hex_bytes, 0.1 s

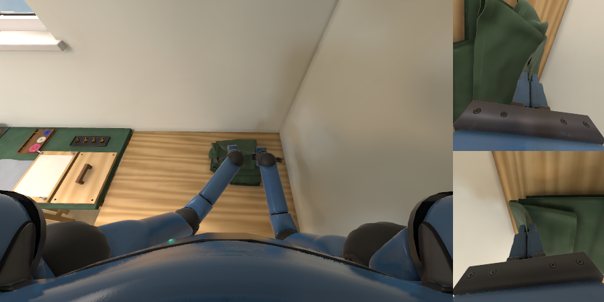R 175 777 481, -1 76 65, 2 65 -76, 6. L 26 777 492, -7 76 65, -8 -66 75, 6. Base. Head 0 57. Camera 1755, 0 84 54, 100 0 0

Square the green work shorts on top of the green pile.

8038B280787B7F7809F6C80E7478057847E781DF60800800800800800
